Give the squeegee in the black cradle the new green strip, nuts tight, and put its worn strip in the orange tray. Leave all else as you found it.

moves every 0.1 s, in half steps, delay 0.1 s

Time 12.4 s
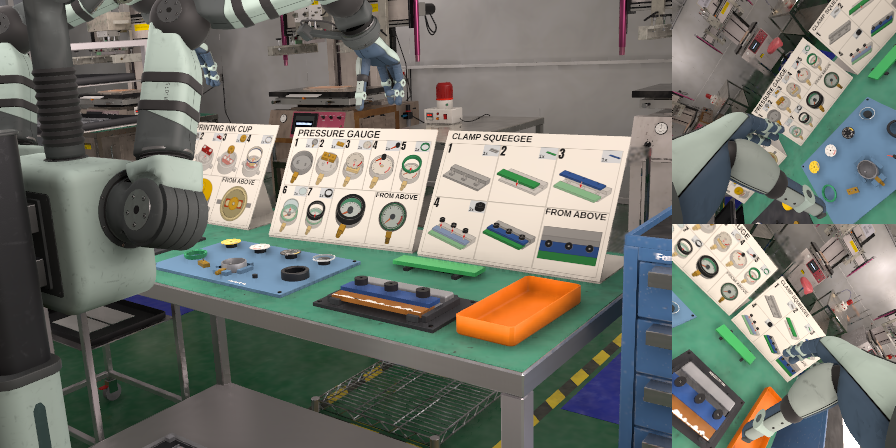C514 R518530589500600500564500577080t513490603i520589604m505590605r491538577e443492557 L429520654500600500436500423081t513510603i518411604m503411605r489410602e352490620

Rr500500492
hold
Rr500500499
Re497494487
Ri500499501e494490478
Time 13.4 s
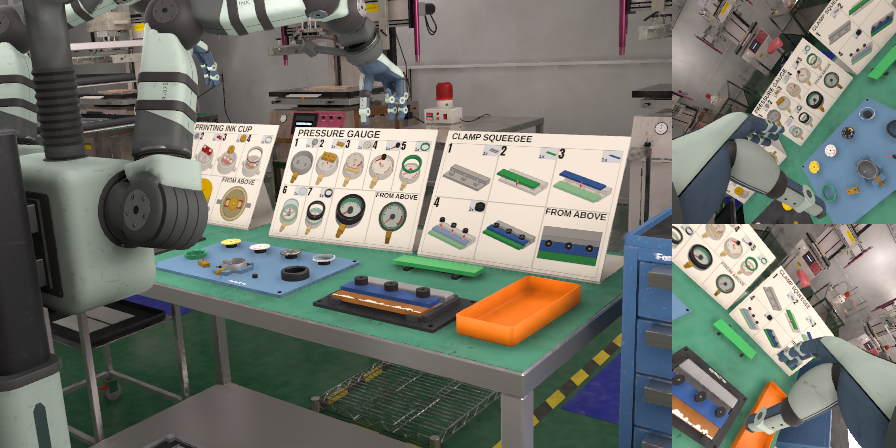C514 R520539589500600500569500573068t513498605i520577606m505581605r492533555e441492558 L429520654500600500436500423081t513510603i518411604m503411605r489410602e352490620

R520604489500518500500t500511500i500492500m500489500e503514528
R520606489501518498500t500511500i500490500m500489500e511512520
R520608489501518498500i500497500m500497500
R522610489498520499500t501525495i499488498m500489497r500501498
R523608492498520499500t499500500i500498500m500498500r500501500e539526530
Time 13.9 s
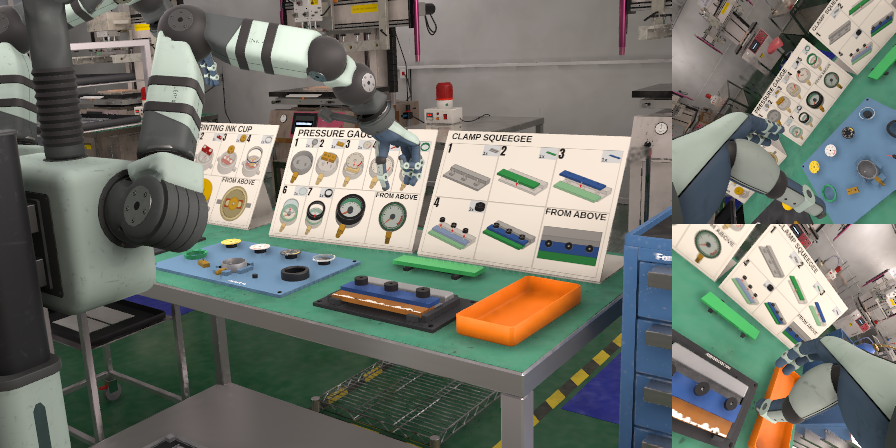C514 R526567586500600500580500560040t513514604i520567605m505567605r492534555e443497567 L429520654500600500436500423081t513510603i518411604m503411605r489410602e352490620

R521606491500518500500t500501500i500498500m500498500r500500501e545522517
R517598490500518500500t500491501i501503500m500502501e549518510
R515582490501518498500i501501500e542522514
R510560493501514498500
R505536497500510500500
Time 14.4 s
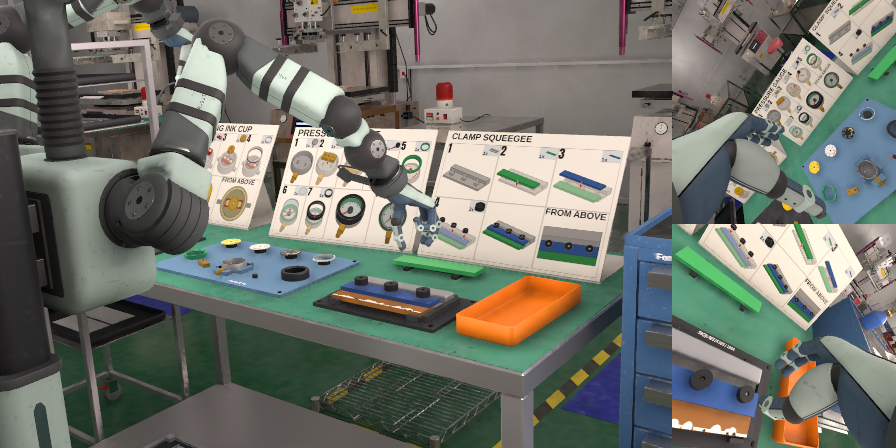C514 R531593584500600500589500546036t513515604i520564605m505564605r492534556e455503572 L430520654500600500436500423081t513510603i518411604m503411605r489410602e352490620

R501514498
hold
hold
hold
hold
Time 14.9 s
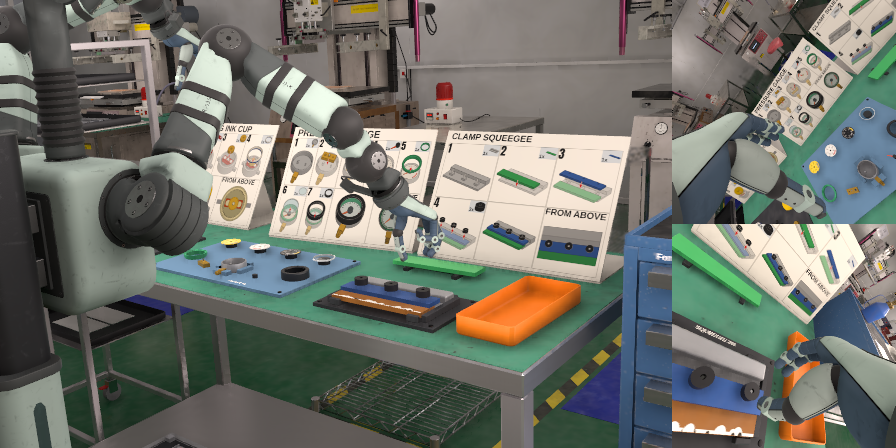C514 R532596584500600500590500543036t513515604i520564605m505564605r492534556e457505574 L429520654500600500436500423081t513510603i518411604m503411605r489410602e352490620

hold
R498496499
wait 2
R498500499500504500500
R498502499500530500500e486498504
R499506498500562500500e478494504
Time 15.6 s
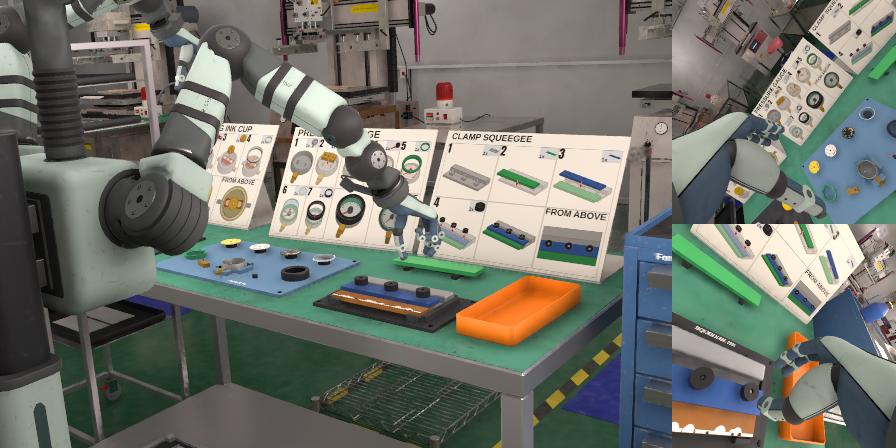C514 R532596584500600500591500542036t513515604i520564605m505564605r492534556e456505574 L429520654500600500436500423081t513510603i518411604m503411605r489410602e352490620

R501510498500588500500e488494499
R501512498500606500500e514500494
R503514497501614498500e528518510
R503516497501616498500
R501518496498616499500
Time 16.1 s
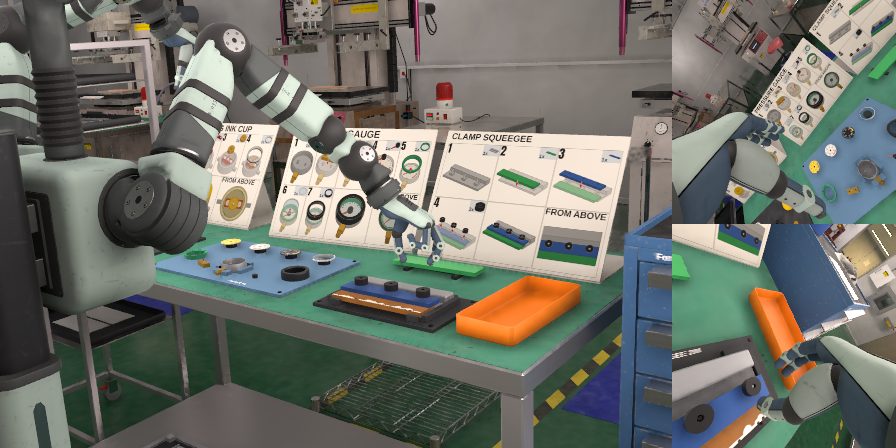C514 R532599583500600501593501463036t513515604i520564605m505564605r492534556e457505574 L429520654500600500436500423081t513510603i518411604m503411605r489410602e352490620

R499516496498616501500
R499516496500614500500
R500518494500614500500
R500518494500612500500
R499518496500614500500
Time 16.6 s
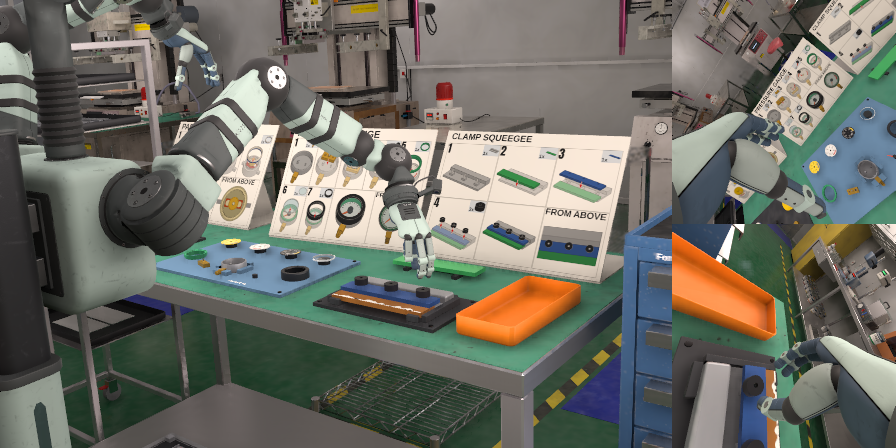C514 R533604583501600501511501401036t513515604i520564605m505564605r492534556e472521581 L429520655500600500436500423081t513510603i518411604m503411605r489410602e352490620

R499516498499614502500
R499514498501610502500e569566469
R499510498502596501500
R497506497500576500500
R496502499500544500500
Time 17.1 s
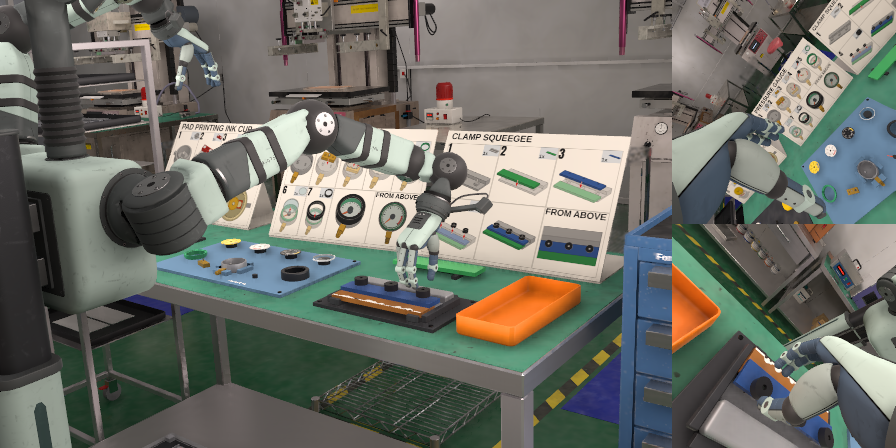C514 R533608582501600500421501438036t513515604i520564605m505564605r492534556e490538575 L430520654500600500436500423081t513510603i518411604m503411605r489410602e352490620

hold
R496498499
hold
R498500499t500501500i500499500m500499500
R502510499t500505500i499498500m500498500r500500499
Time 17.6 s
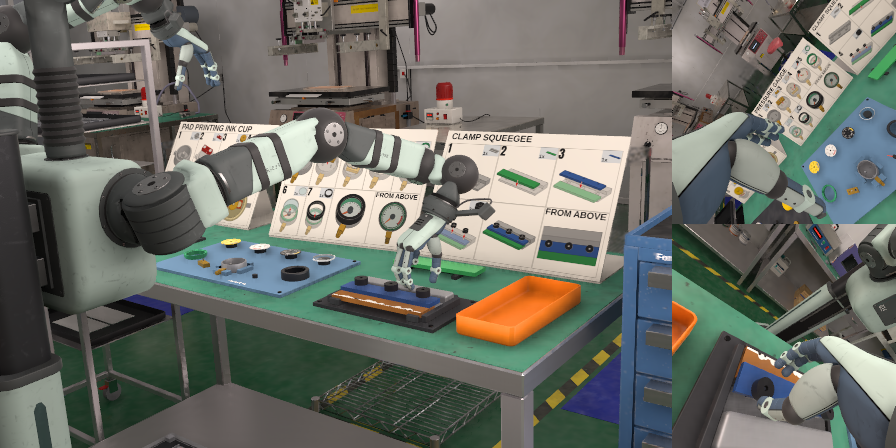C514 R533609582501600500411501455036t513515604i520564605m505564605r492534556e492540572 L429520654500600500436500423081t513510603i518411604m503411605r489410602e352490620

R504518499t500501500i500499500m500499500r500500499
R502520499r499500500
R500518500r500500501
R498510499500500500500
hold
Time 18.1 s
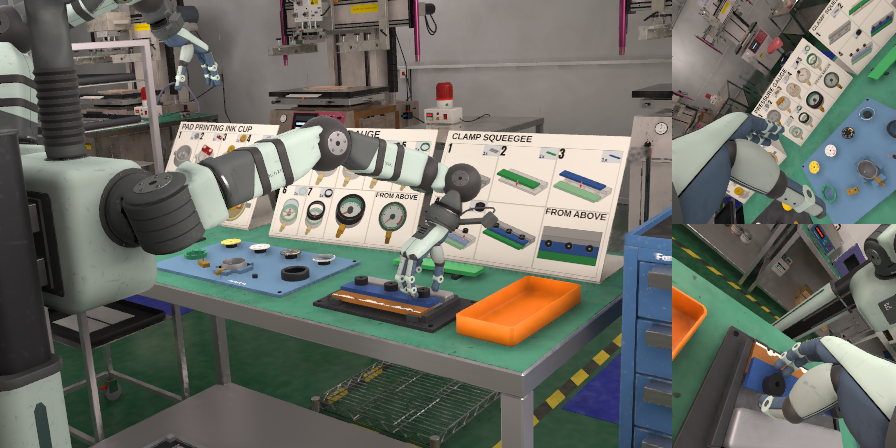C514 R534613582501600500411501455034t513516604i520563605m505563605r491534555e494544572 L430520654500600500436500423081t513510603i518411604m503411605r489410602e352490620

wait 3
R496498499
hold
hold
R494498498t500503500i500497500m500497500
Rt500504500i500495500m500496500
R496498499500498500500m500496500
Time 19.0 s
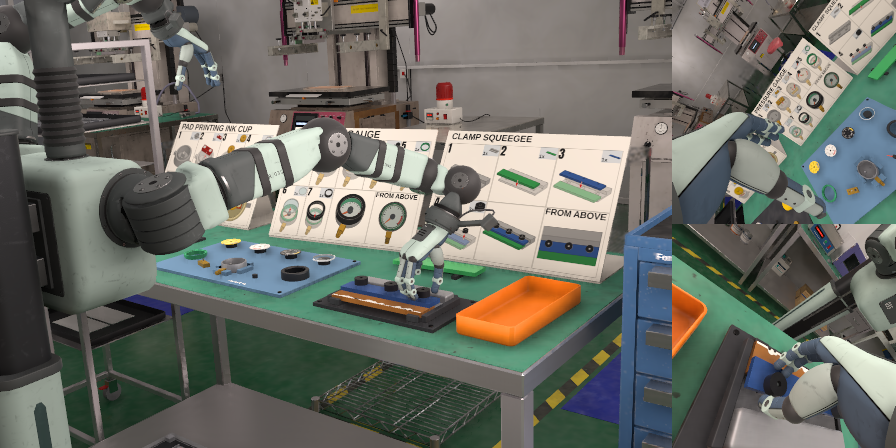C514 R534614582501600500411501455031t513517604i520561605m505561605r492534556e494545572 L430520654500600500436500423081t513510603i518411604m503411605r489410602e352490620

Rt500503500i500495500m500496500
Rt500503500i500496500m500496500
Rm500496500
R496498499500498500500t500499500i499500500m500501500
R496498499500496500500t500508499i499497499m500497499r500500498
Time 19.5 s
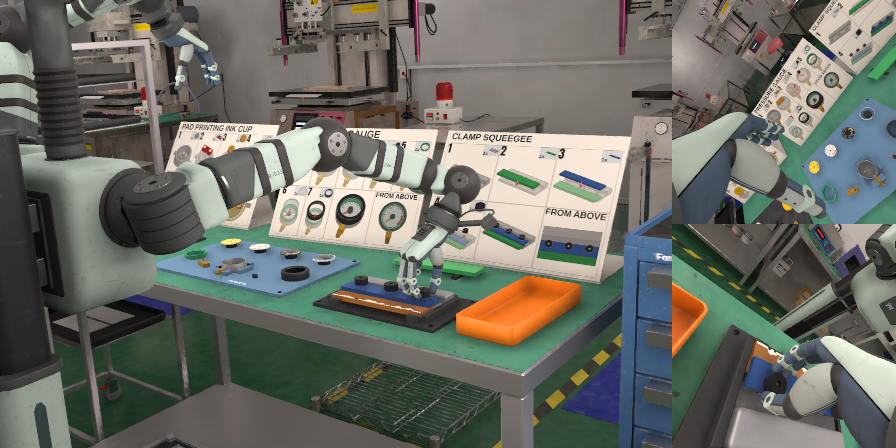C514 R534614582500600500411500454022t513520604i520555605m505556605r492534556e494544573 L430520654500600500436500423081t513510603i518411604m503411605r489410602e352490620

R496498499500486500500t501517495i499492497m500493497
R496498499500468500500t502523493i499489497m500490496r500500497
R498496499500432500500
R498496499500402500500t501522493i498489497m500490497r500500498
R496496499501386498500m499490496r500500498
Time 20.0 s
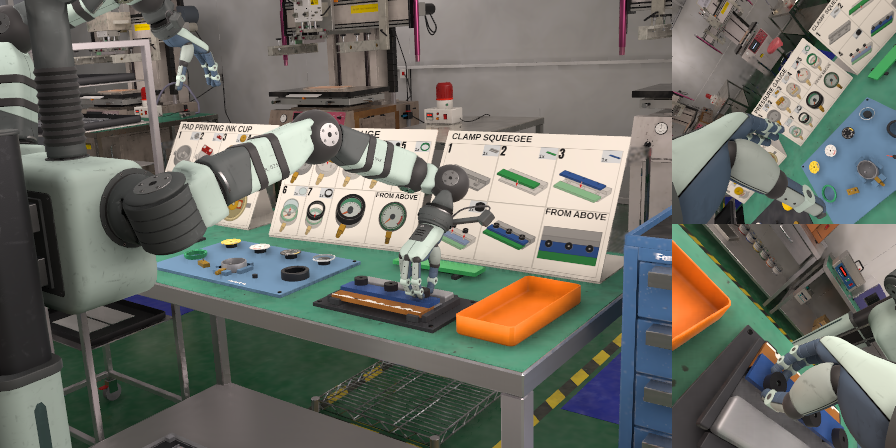C514 R534614583500600500435500424018t514523604i520553605m505555604r492534553e490541576 L430520654500600500436500423081t513510603i518411604m503411605r489410602e352490620

R496496501501384498500t501520493m499490496r500500498
R498498501498382499500t500517494i499491497m500492497r500500498
R498498501498382499500t499514496i499493498m501494498r500500498e428438513
R496498501500382500500t499512496m500495498r500500498
R496498501502384501500t498511497i499494498m500495498r500501498
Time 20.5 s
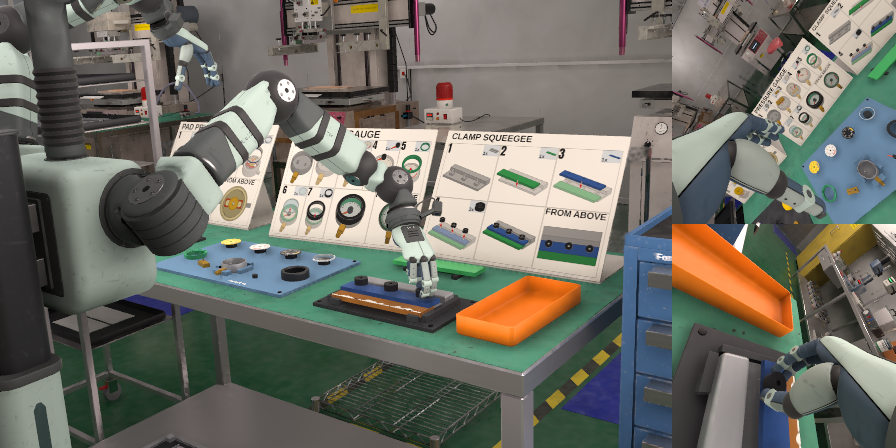C514 R534614583500600500537499407018t514523604i520554605m505554605r492534550e473524582 L429520654500600500436500423081t513510603i518411604m503411605r489410602e352490620

R496498501502382501500t498510497
R496498501500382500500t498509498m500495498r500501499
R496498501500382500500t498510497m500494498r500501499
R496498499502392501500t499512497i499492498m500493498
R496498499502432499500t499513496m500492497r500501499
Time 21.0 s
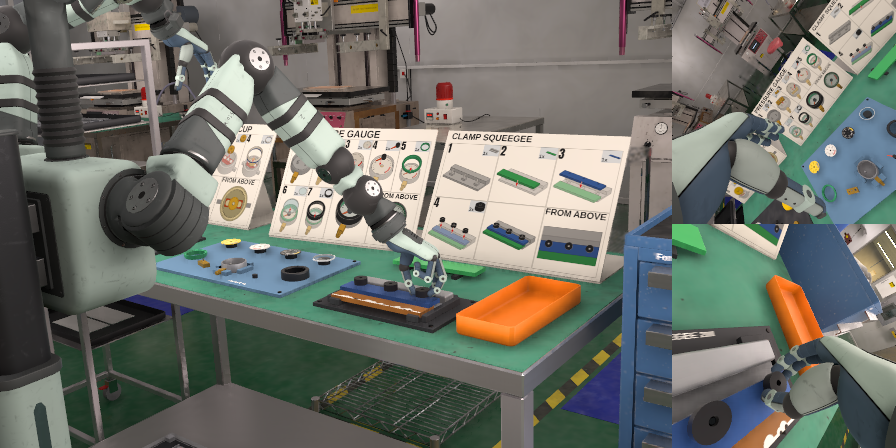C514 R534613583500600499600500490019t513523604i520554605m505555605r492535548e464512577 L429520654500600500436500423081t513510603i518411604m503411605r489410602e352490620

R496498499502474499500
R496498499
Rt500512497m500493497
R496498499500500500500t500511497
R496498499500486500500t500510497i498493498
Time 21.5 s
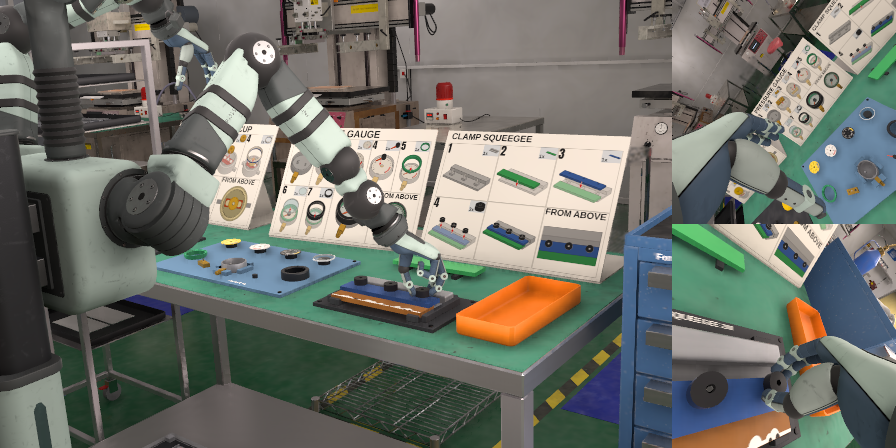C514 R533613583501600500599499511018t513524604i520554605m505555605r492536547e467509572 L430520654500600500436500423081t513510603i518411604m503411605r489410602e352490620

R496498499499466502500e517498482
R496498499499438502500e537496463
R495500496499412502500t500512497i499492497m500492497
R495500496501396502500i499491497
R497500497501390502500t501513496
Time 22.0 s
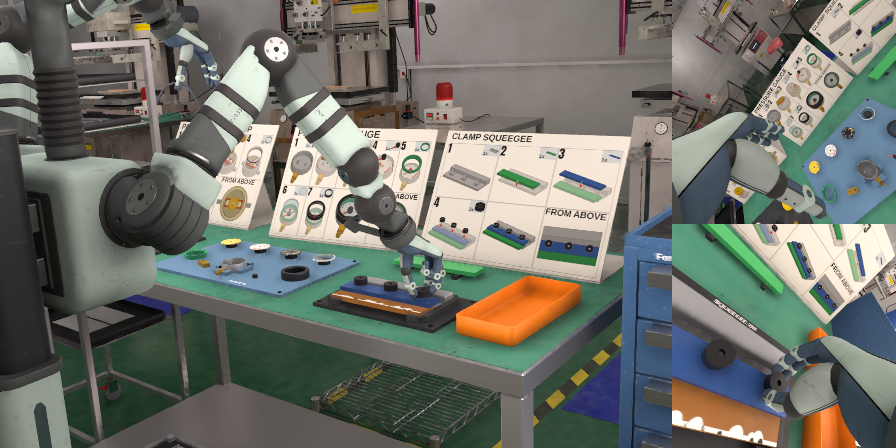C514 R533613583500600499580500560018t513524604i520554605m505556605r492536547e474508564 L429520654500600500436500423081t513510603i518411604m503411605r489410602e352490620

R497500497502386501500t501514496m500491497
R497498497500384500500
R497498497500386500500
R497500497500386500500t501514496
R497498497500388500500
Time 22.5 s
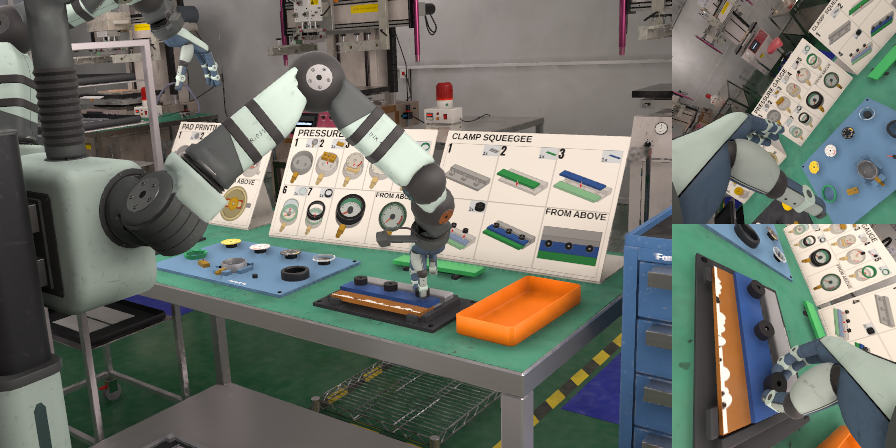C514 R533613583500600500487500599018t512523604i520553605m506555605r492536547e493517548 L430520654500600500436500423081t513510603i518411604m503411605r489410602e352490620

R495498496499390502500t501513496i499493498m499493497
R495500496499398502500t501512496i499494498
R497500495500410500500m500494498e536594477
R499500496499416498500t502515496e526570482
R499498496498408499500t502516495i499493498m500493497
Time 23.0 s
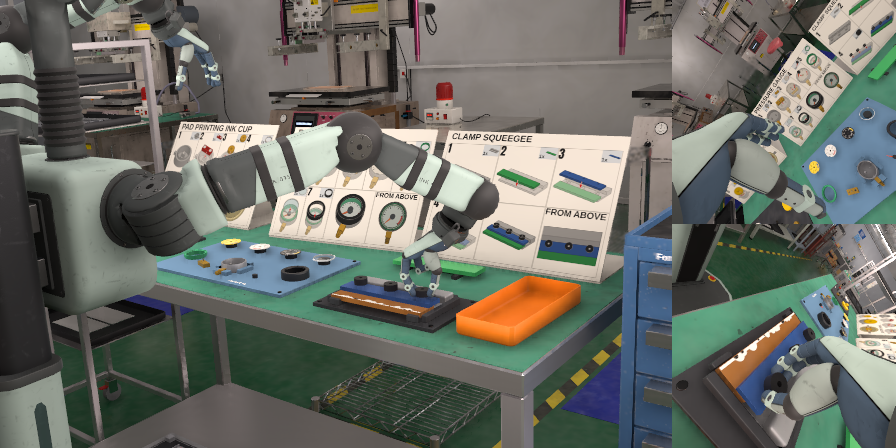C514 R533613583500600500412500548018t513523604i520553605m505555605r492536547e505540542 L430520654500600500436500423081t513510603i518411604m503411605r489410602e352490620

R497498495498396501500i499491498m500491497
R499498498499390502500e490522557
R496498499498388499500e477488575
R496498499498386499500e467474582
R496498499498392499500t501515496i499493498m500493497e461474580
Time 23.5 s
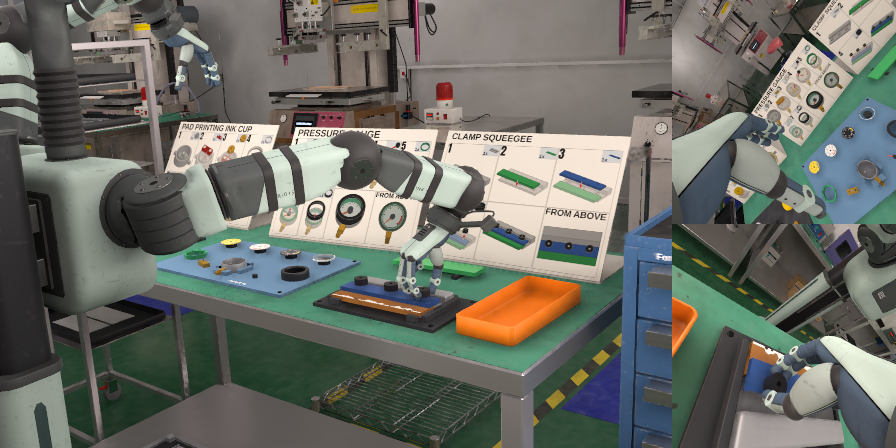C514 R534613583500600500411500454018t513522604i520552605m505554605r492536547e505548552 L430520654500600500436500423081t513510603i518411604m503411605r489410602e352490620

R498496499500422500500t501514497i499494498m500494498
R498496499500456500500t500513497i499495498m500496498
R497498497500472500500t500511497i499496498
R496498499500476500500t499509498i499496499m500497499
R496498499500476500500i499497499
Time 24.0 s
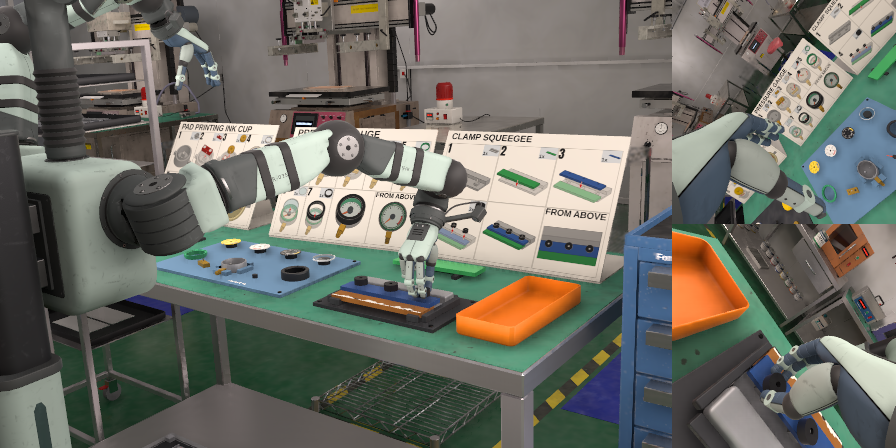C514 R534613583500600500449500414019t514522604i520553605m505554604r492536547e499545564 L430520654500600500436500423081t513510603i518411604m503411605r489410602e352490620

R496498499501474498500t500514496i499494498m500495498
R496498499501474498500e485500523
R494500498498474501500t500515496i499493498m500493498e473492538
R494498498498478501500t500517496i499492498m500492498e464488548
R496496499500488500500t500517495m500493497
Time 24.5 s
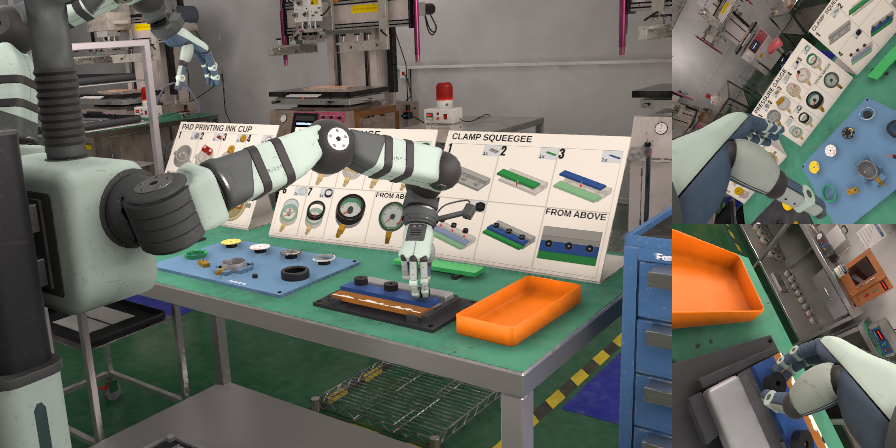C514 R534614583500600500471499404018t514522604i520553605m505553605r492536547e495545571 L430520654500600500436500423081t513510603i518411604m503411605r489410602e352490620

Rt499516496
Rt498512497i498493498m500494498
Rt498509498i499495499m500496499
Rt499506499i499497499m500497499
R496498499t500502500i500499500m500499500e493498509
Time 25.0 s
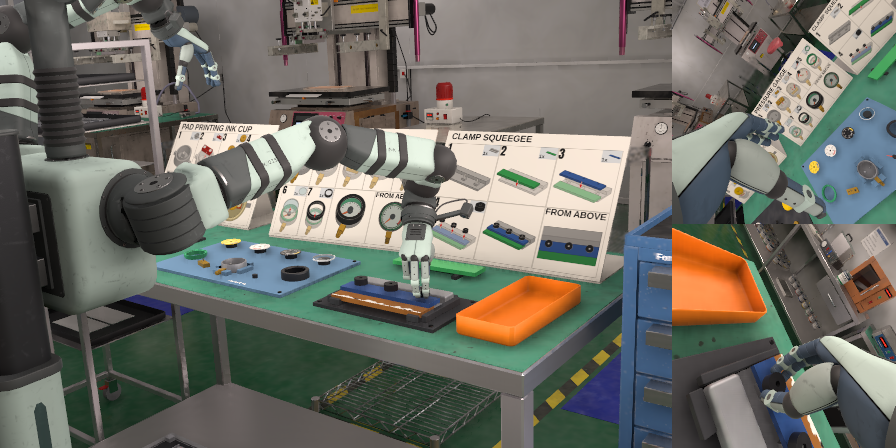C514 R534613583500600500474500404019t514522605i520553605m505554605r492536547e492544574 L430520654500600500436500423081t513510603i518411604m503411605r489410602e352490620

R498498499501500498500t501500500i501500500m500500499
Ri500501500m500501500
R498498499500506500500t500500499
R498500499500518500500t500499500i500501500m500501500
R499500498501538498500t500496499i500503499m500503499
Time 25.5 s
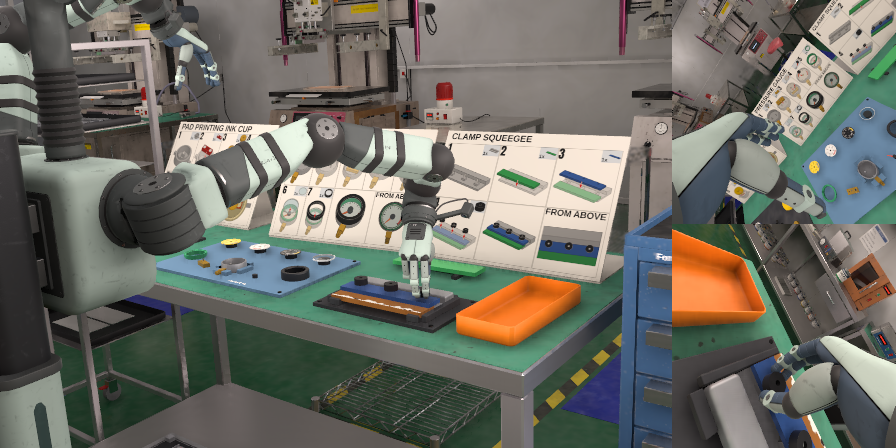C514 R534613583500600500470500405022t514521604i520555606m505556606r492536547e491543575 L429520654500600500436500423081t513510603i518411604m503411605r489410602e352490620

R497500497501570498500t499494500i500509499m500507499r500499503
R497498497502596501500t499496500m500507500r500499504
R497498495502610501500i499505500m500504500r500499504
R497498495500614500500i499501500r500499505
R495498496500616500500t499500500m500499500r500499504
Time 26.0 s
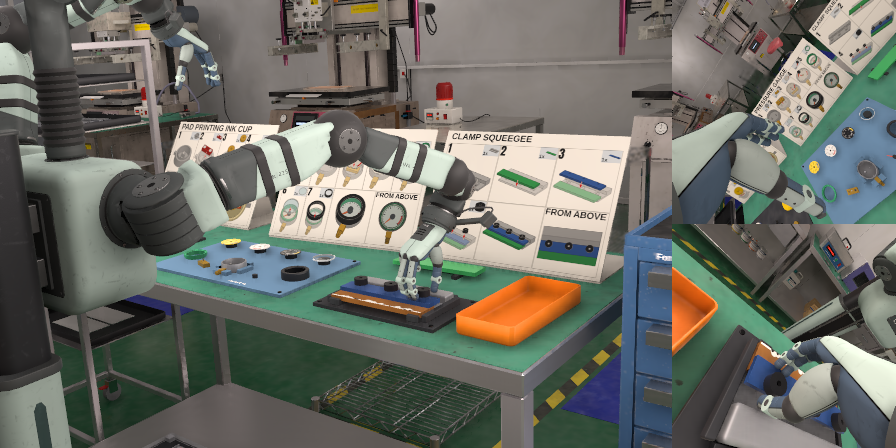C514 R534613583500600500412500453035t513516604i520564605m505563605r492535551e500541560 L430520654500600500436500423081t513510603i518411604m503411605r489410602e352490620

R495498496500616500500r500499503
R494498498500616500500
R494498498501616498500r500500501
R496498499501614498500
R496498501500616500500
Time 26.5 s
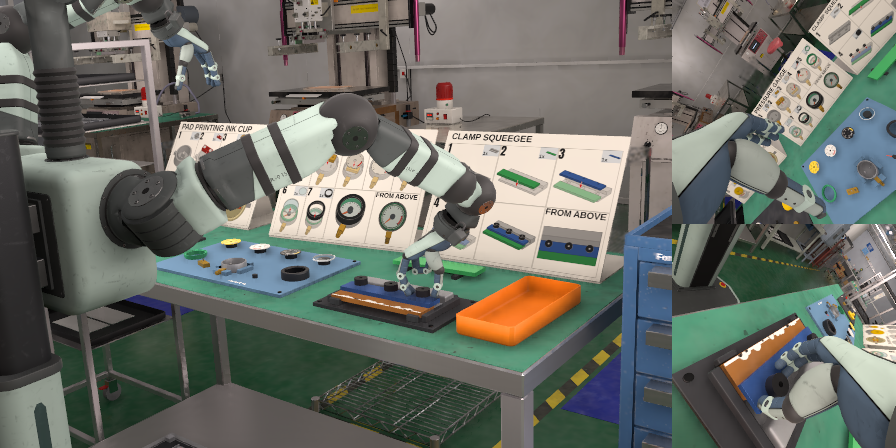C514 R533613582500600499417501556034t513516604i520564605m505563605r492534555e504533537 L430520654500600500436500423081t513510603i518411604m503411605r489410602e352490620

R495500503502616501500
R495500503500616500500e476474414
R496498501500616500500
R496498501499616498500
R497498503499616498500
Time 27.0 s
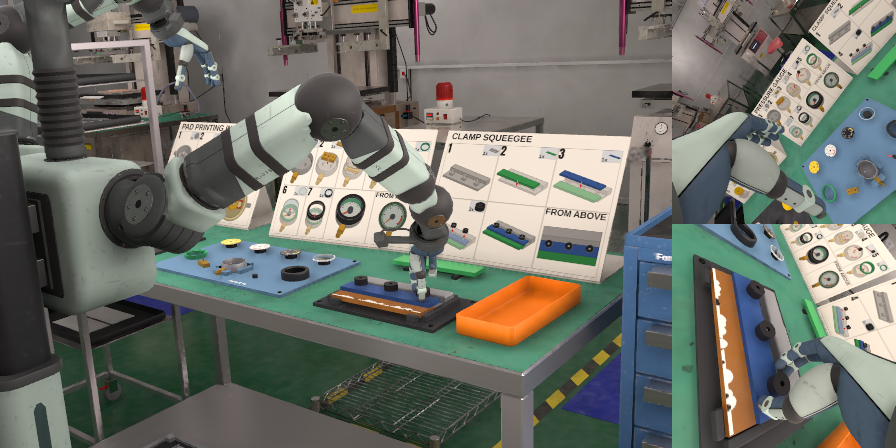C514 R533613582499600500512500599034t513516604i520564605m505562605r492534555e498524514 L430520654500600500436500423081t513510603i518411604m503411605r489410602e352490620

R499498504501614498500
R499496502501608498500
R499496502500600500500
R499496502500598500500
R499498502501598498500
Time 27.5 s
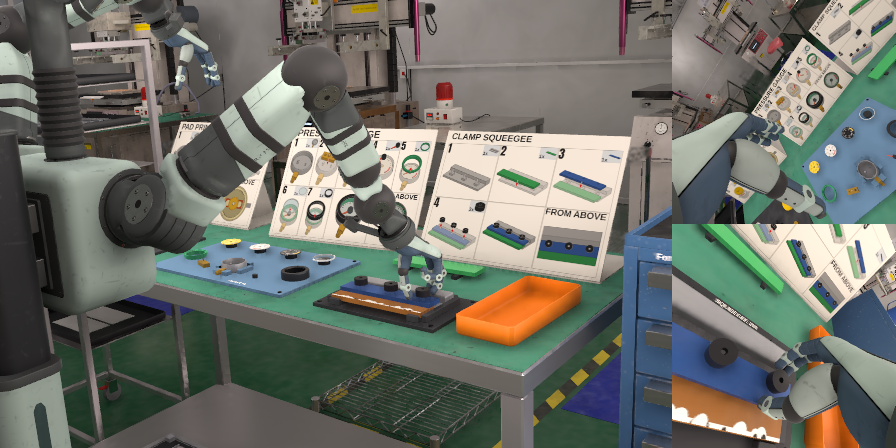C514 R533613583499600500590501543035t513516604i520564605m505563605r492534555e493515524 L430520654500600500436500423081t513510603i518411604m503411605r489410602e352490620

R501498502499600498500
R501498502498608499500
R500498500500616500500
R500498500501620498500
R501498498500620500500
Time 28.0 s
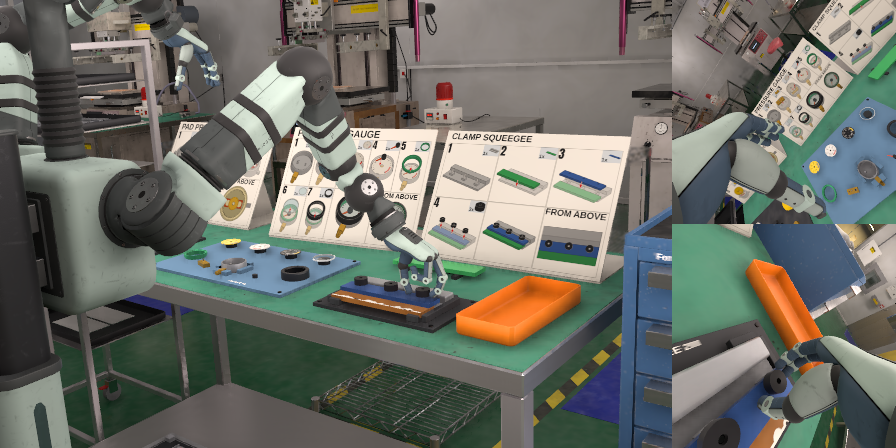C514 R533613583500600500586500449034t513516604i520564605m505563605r492534555e488515556 L429520654500600500436500423081t513510603i518411604m503411605r489410602e352490620

R499500498500618500500e483564589
R501498496500614500500e480572588
R501496498500606500500
R498498499500598500500e487594561
R498500501502596499500e492582543
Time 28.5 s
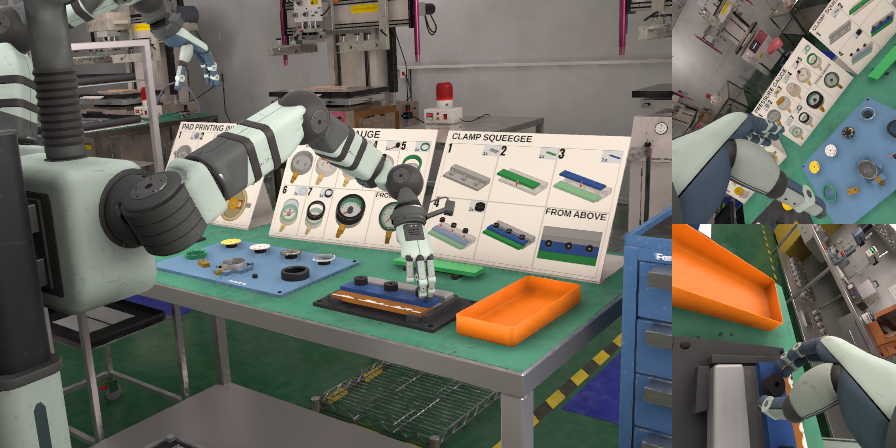C514 R534613582501600500497500400034t513516604i520564605m505563605r492534555e485533577 L429520655500600500436500423081t513510603i518411604m503411605r489410602e352490620

R498496501502598501500e510568515
R495498496502606501500e534550481
R496498493501612502500e550524454
R498498493501590502500e545506450
R497496495501544502500
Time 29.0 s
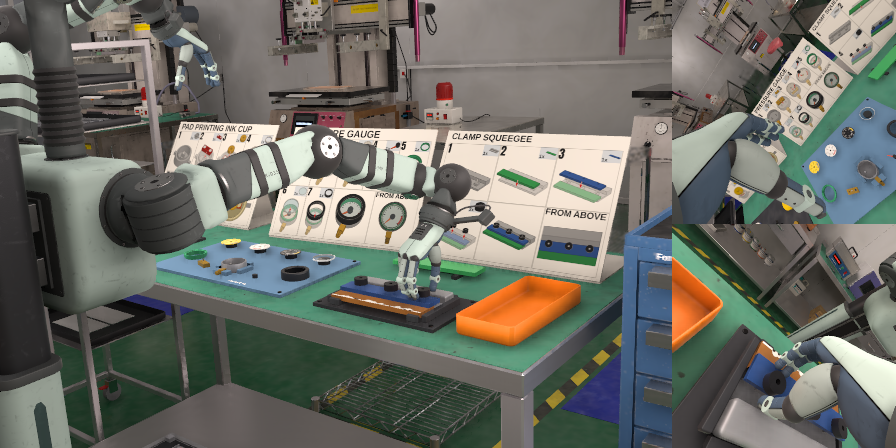C514 R534613583501600499417500445034t513516604i520564605m505563605r492534555e490548578 L429520654500600500436500423081t513510603i518411604m503411605r489410602e352490620

hold
R496498499500502500500
hold
hold
R497498497t500503500i500498500m500497500
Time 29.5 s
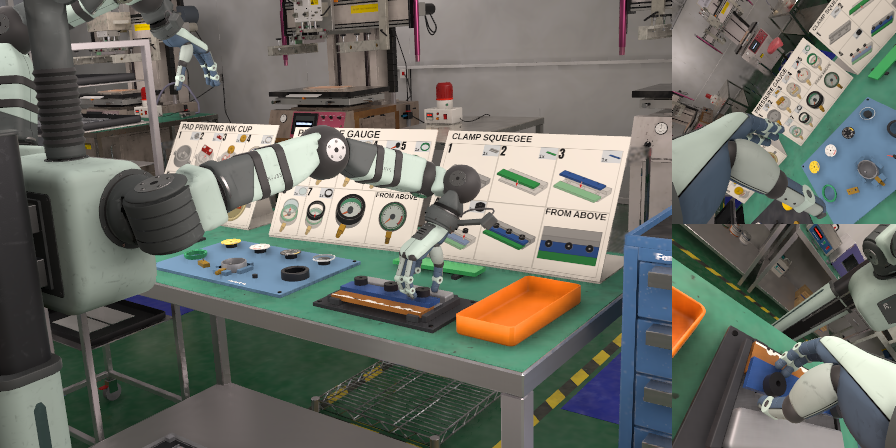C514 R534613582500600499411500455034t513516604i520564605m505563605r492534555e493548574 L429520654500600500436500423081t513510603i518411604m503411605r489410602e352490620

Rt500505500i500494500m500495500e501494498
R496498499500498500500i500496500
Rt500504500i500496500m500495500
R496500499501498498500t500504500i500497500m500496500
R496498499501496498500t500504500i500497500
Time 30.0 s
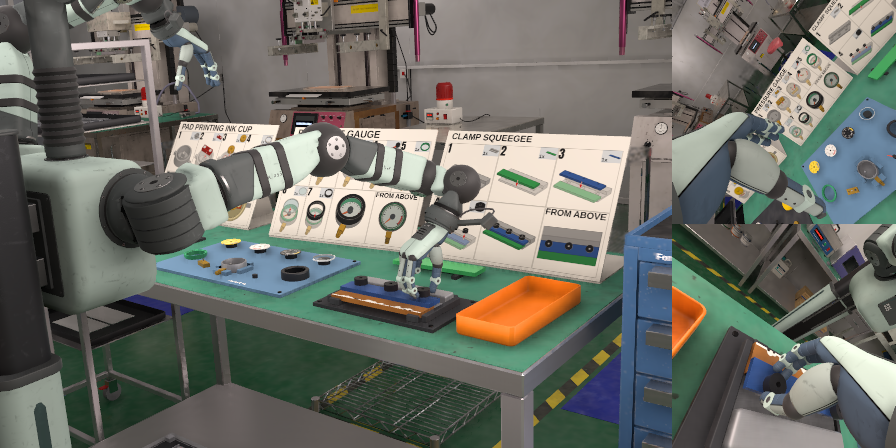C514 R534613582500600499411500454024t513521604i520558605m505556605r492534555e493547574 L429520654500600500436500423081t513510603i518411604m503411605r489410602e352490620

R496498499500486500500t500502499i500501500
R498498499500468500500t500509498i500498500m500496499r500500499
R498498499500432500500t501516495i499495498m500493497r500500497
R496498501500400500500t501518494i499493498m499492496
R496498501500386500500i499494498m499490496r500500498
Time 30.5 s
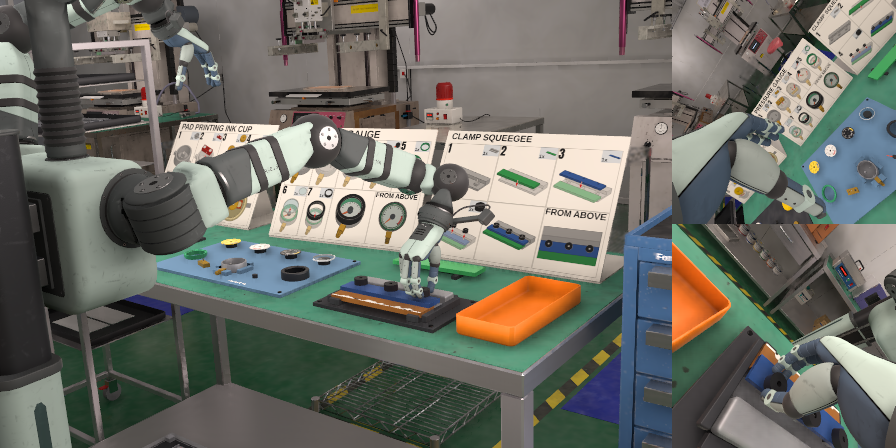C514 R534613582501600500434500425019t514523604i519554604m505555605r492534553e489543577 L430520654500600500436500423081t513510603i518411604m503411605r489410602e352490620

R496496501500382500500t499517495r500500498
R496496501500382500500t497516495i500494499r500500498
R496496501500382500500r500500498
R496498501501384498500e444432493
R496498501501384498500t496516495r500500498
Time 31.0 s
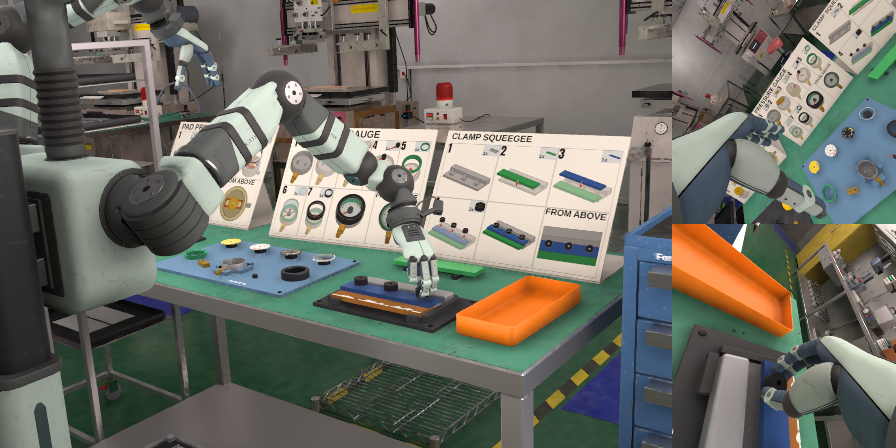C514 R534613583500600500537500407017t515524604i520554605m504555605r492534550e475524580 L429520654500600500436500423081t513510603i518411604m503411605r489410602e352490620

R494498498500384500500
R494498498500382500500
R494498498500382500500r500501499
R494498498500384500500
R495500496502390501500
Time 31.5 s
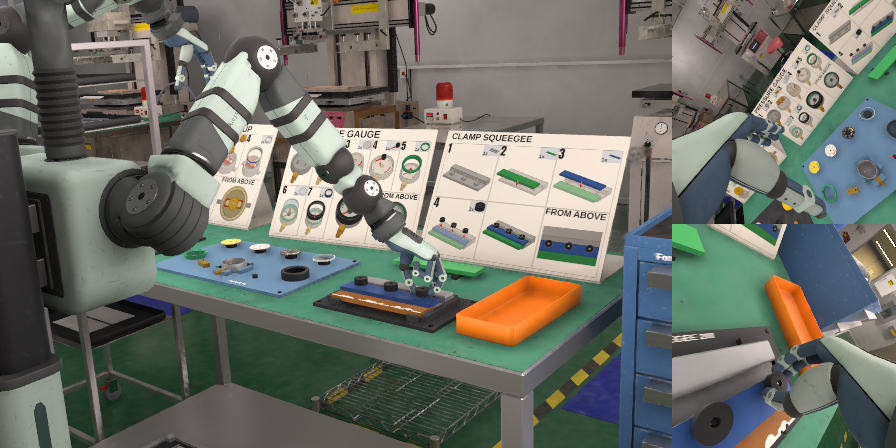C514 R533613583500600500599500489017t514525604i520554605m504556605r492535548e467510573 L429520654500600500436500423081t513510603i518411604m503411605r489410602e352490620

R495500496502394501500t498515495r500501499
R497500497500398500500
R497500497500396500500
R497500495502394501500
R499500498502388501500
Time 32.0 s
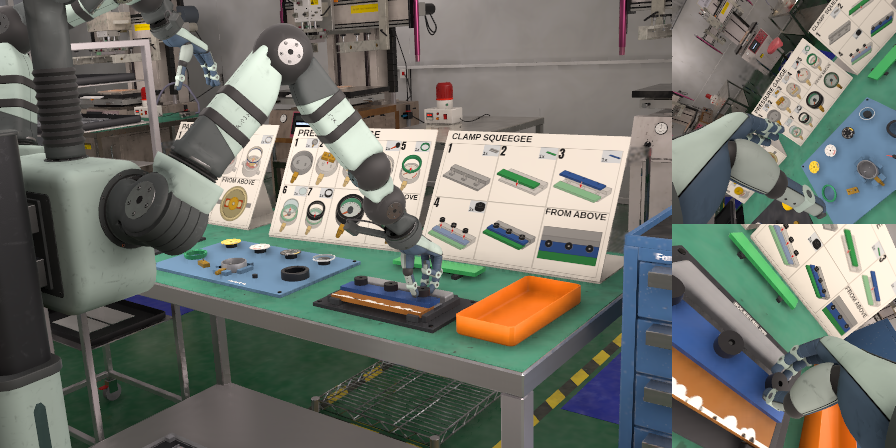C514 R533613583500600500565500576017t512525604i520554605m504556605r492536547e481507551 L429520654500600500436500423081t513510603i518411604m503411605r489410602e352490620

R499500498500384500500m501488495
R499500498500382500500
R499500498500382500500
R499500498500382500500
R496500499500382500500
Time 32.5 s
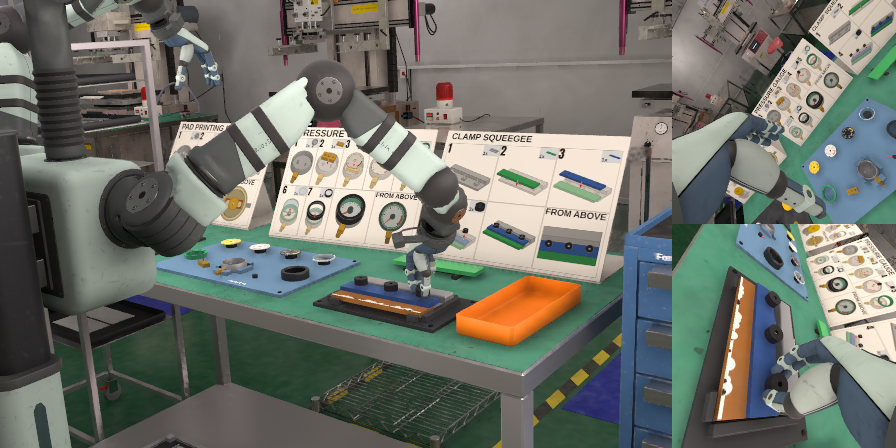C514 R533613583500600500464500593017t512524604i520553604m506555605r492536547e496520541 L430520654500600500436500423081t513510603i518411604m503411605r489410602e352490620

R496500499499386502500i499497499m499490497
R498500499500388500500e537608500
R501500498501388498500
R501498498498384499500
R498500499498384499500t500515496m500490496e490532564
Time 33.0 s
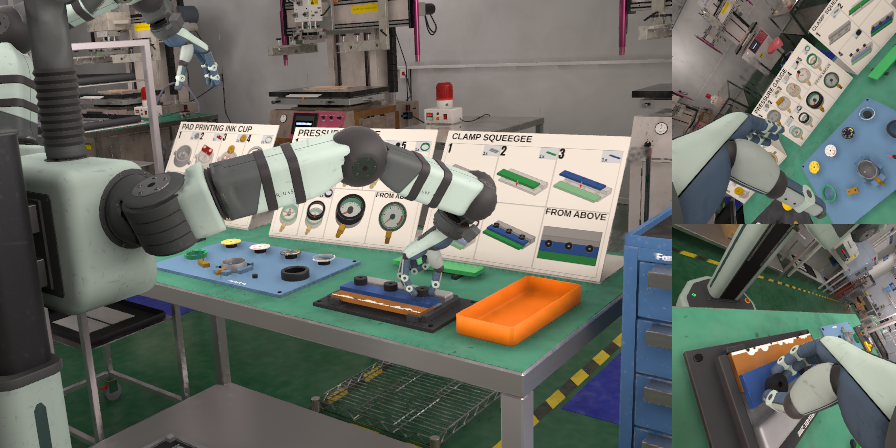C514 R534613582501600501401501512017t512524604i520553604m505556605r492536547e507545542 L429520654500600500436500423081t513510603i518411604m503411605r489410602e352490620

R497500503498386501500e477494577
R495498503498384499500e464472585
R495498503500396500500e461474579
R496498501500432500500t501516495
R496498501498460499500
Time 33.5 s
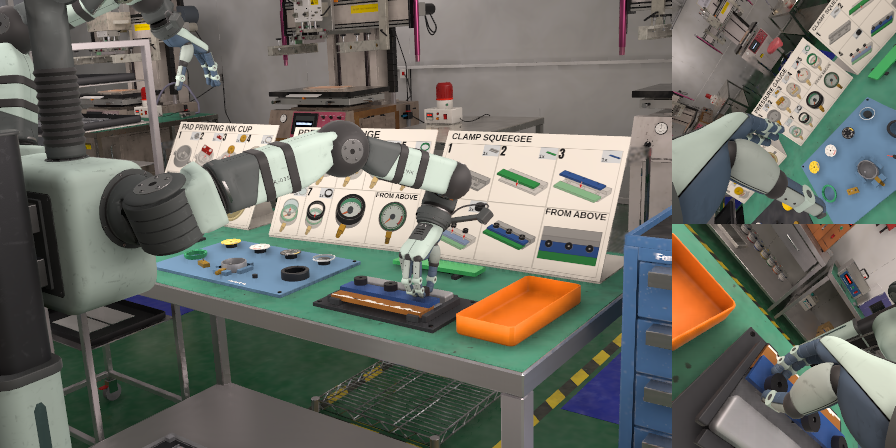C514 R534613583500600500436500423018t513523604i520553604m505555605r492536547e501545561 L430520654500600500436500423081t513510603i518411604m503411605r489410602e352490620

R494498500498472499500
R494498498500474500500
R494498498500474500500
R494498500500474500500e490506522
R494500500500472500500e484504529
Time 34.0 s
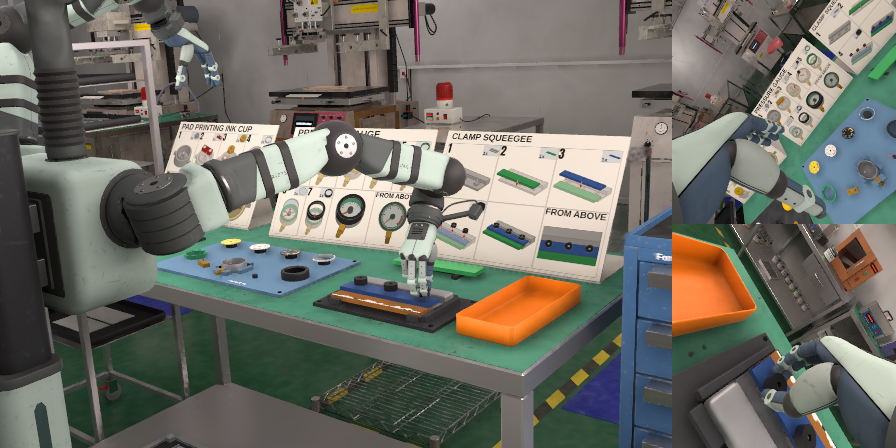C514 R534613583500600500459500409018t514523604i520553604m505554605r492536547e498545566 L430520654500600500436500423081t513510603i518411604m503411605r489410602e352490620

R494500500500474500500t498516495i499497499m500492497e466492547
R494498498500484500500
R494496498501494498500e484496518
Rt497516495e493500510
R494498498
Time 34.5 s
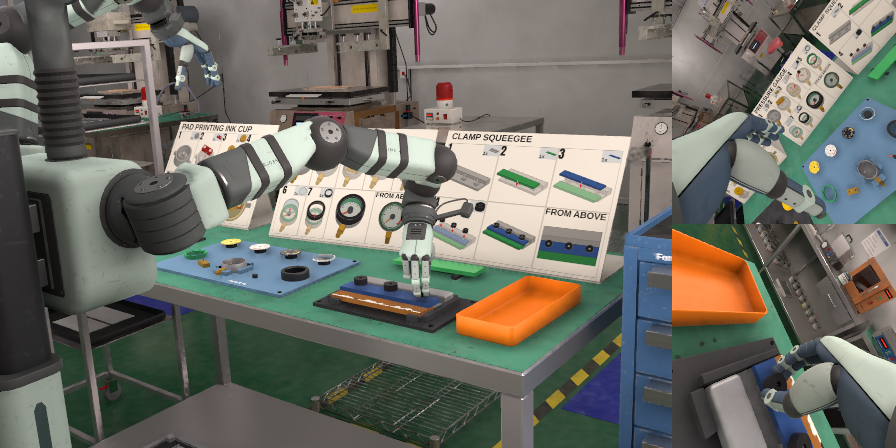C514 R534613583500600500474500403018t514523604i519553604m506555605r492536547e492544574 L430520654500600500436500423081t513510603i518411604m503411605r489410602e352490620

hold
Rt498514496m499492497
Rt499506499i500499500m500497499
Rt500499500i500501500m501500500
R496498501m500501500e496494501
R496498501501504498500i500501500m500501500e495494505
R496500499501514498500t499500500i500501500m500501500e504494493
